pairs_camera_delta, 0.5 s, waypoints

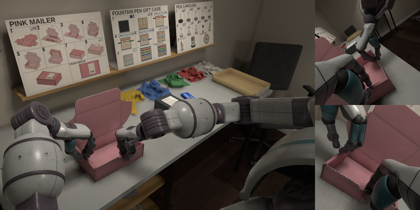R -126 201 1005, -11 83 54, -67 -46 58, 0, tips 20 47 153, 28 63 154, 7 64 155. L -277 184 927, -3 80 60, -73 39 -57, 5, tips 23 -50 149, 30 -75 153, 6 -77 152. Base. Camera 763, 10 -85 -52

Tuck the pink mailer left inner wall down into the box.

R: position x=-1 y=+7 z=+3 rotation rx=-0.1 ry=+0.0 rz=-0.3 grip=+1 thumb thumb_x=+4 thumb_y=+29 thumb_z=-12 index index_x=+1 index_y=-21 index_z=-9 middle middle_x=+0 middle_y=-11 middle_z=-5 | L: position x=-5 y=+14 z=+6 rotation rx=-0.3 ry=+0.0 rz=+0.0 grip=+19 thumb thumb_x=-1 thumb_y=+15 thumb_z=+4 index index_x=-1 index_y=-5 index_z=+2 middle middle_x=+0 middle_y=-3 middle_z=+1 | base forward=+0 left=+0 turn_left=+0.0
